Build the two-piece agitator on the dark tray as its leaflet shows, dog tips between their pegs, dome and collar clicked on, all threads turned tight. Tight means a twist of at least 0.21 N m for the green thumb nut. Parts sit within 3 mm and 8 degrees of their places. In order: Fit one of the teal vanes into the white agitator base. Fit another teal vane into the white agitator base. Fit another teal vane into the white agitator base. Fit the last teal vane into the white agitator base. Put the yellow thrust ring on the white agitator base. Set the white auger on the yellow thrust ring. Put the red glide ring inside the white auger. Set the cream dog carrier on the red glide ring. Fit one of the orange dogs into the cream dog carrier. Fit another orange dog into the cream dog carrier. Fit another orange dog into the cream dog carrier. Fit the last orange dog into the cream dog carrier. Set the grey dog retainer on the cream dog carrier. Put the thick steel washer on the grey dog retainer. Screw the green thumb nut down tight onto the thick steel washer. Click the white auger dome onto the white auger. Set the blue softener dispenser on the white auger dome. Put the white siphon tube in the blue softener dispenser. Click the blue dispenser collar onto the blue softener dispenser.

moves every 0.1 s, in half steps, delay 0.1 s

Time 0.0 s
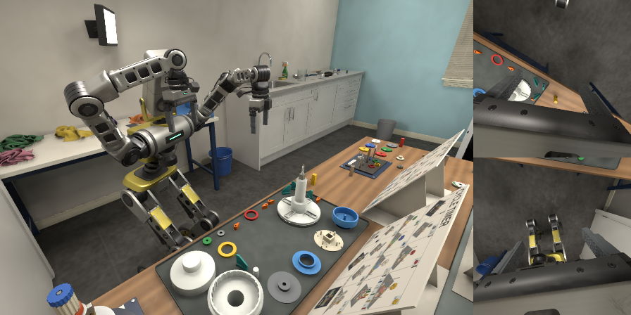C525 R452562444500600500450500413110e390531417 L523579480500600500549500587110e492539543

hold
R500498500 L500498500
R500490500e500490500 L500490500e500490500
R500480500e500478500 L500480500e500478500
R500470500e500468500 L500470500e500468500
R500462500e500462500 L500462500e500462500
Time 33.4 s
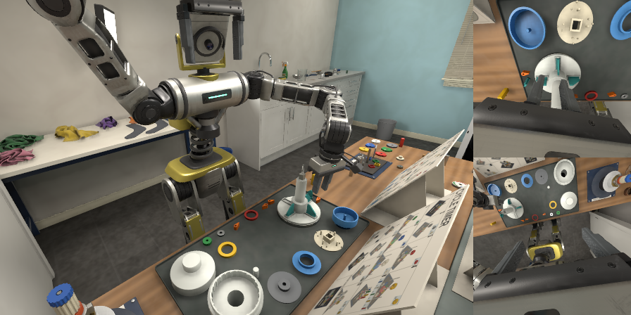C525 R489506379500600500424500436110e421474374 L567611410494599513408500461030e588548472

L518504508500538500500e503488505
L518502508500538500500
L518502506500538498500
L516502509500538498500
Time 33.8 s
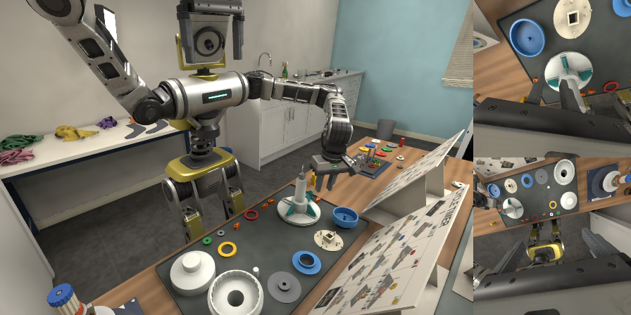C525 R489506379500600500424500436110e421474374 L571611411498599514401499489030e589546473

L518502508500538500500
L518502508500538500500
L518502506500538500500
L516502507500538500500
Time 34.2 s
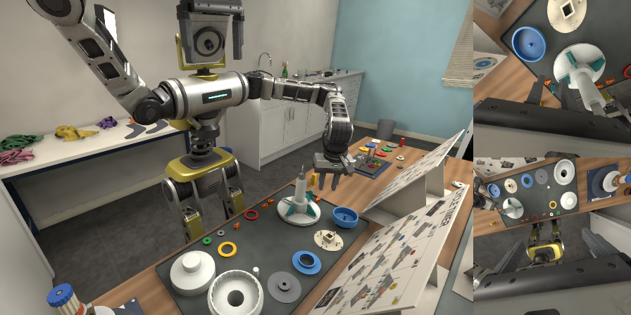C525 R489506379500600500424500436110e421474374 L575612413502599514402500518030e589546475

L514502507500538500500
L512502510500538500500
L512502510500538500500
L510502510500538500500
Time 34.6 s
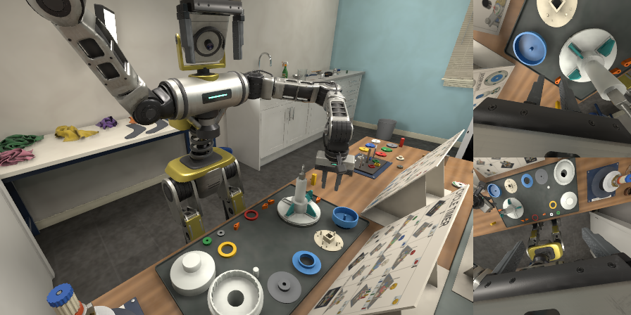C525 R489506379500600500424500436110e421474374 L578612415506599513411500545030e589545477

L508504510500538500500
L507504513500538500500
L505502513500538500500
L502502512500538500500
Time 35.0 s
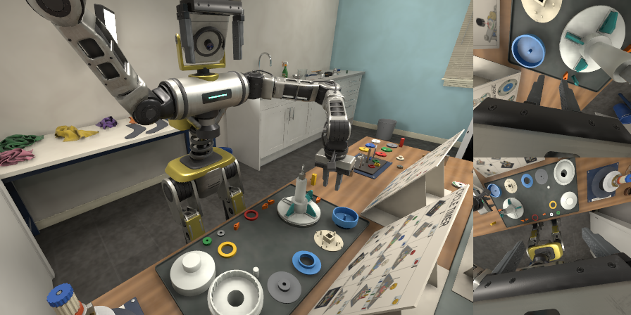C525 R489506379500600500424500436110e421474374 L580613417509599511425500566030e590544481

L502504512500538498500
L501504514500538500500
L499502515500538500500
L497502515500538500500
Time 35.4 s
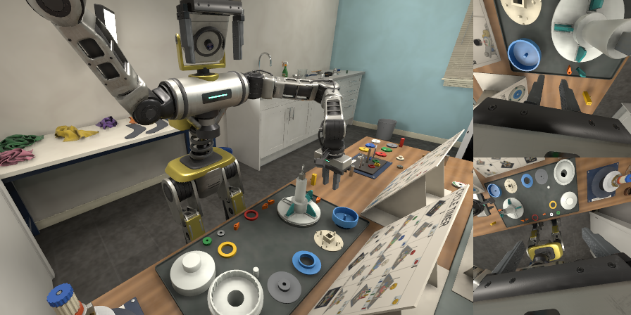C525 R489506379500600500424500436110e421474374 L580614420512599507451500587030e590544485

L495504515500538500500
L495504515500538500500
L495504515500538500500
L495502515500538500500
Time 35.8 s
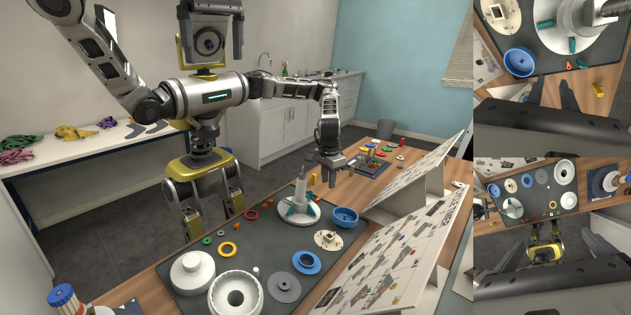C525 R489506379500600500424500436110e421474374 L579614423514599504474500597030e590544489

L495504515500538500500e500488520
L493504516500538500500e500488518
L493502516500538500500e498494521
L495502515500538500500e497500523
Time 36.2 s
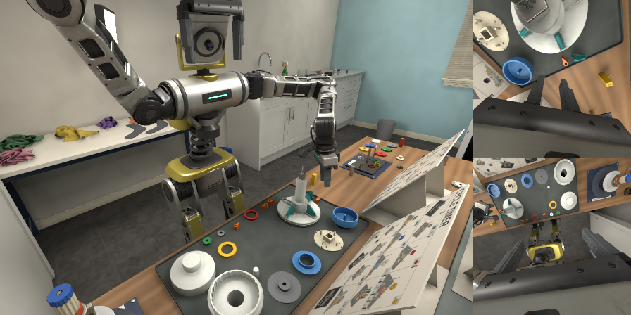C525 R489506379500600500423500436110e421475375 L578615427514599499507500600030e590542494

L495504515500538500500
L493504516500538500500
L495504515502536500500
L495502515500538500500
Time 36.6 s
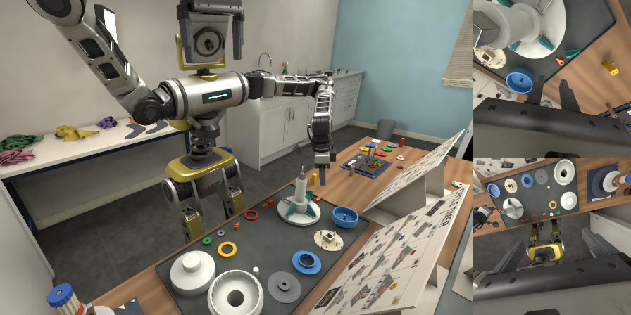C525 R489506379500600500424500436110e421474375 L577616430513599495535500594030e590542500

L493502516500538500500
L493504516500538500500
L495504513500536500500
L496502509500522500500
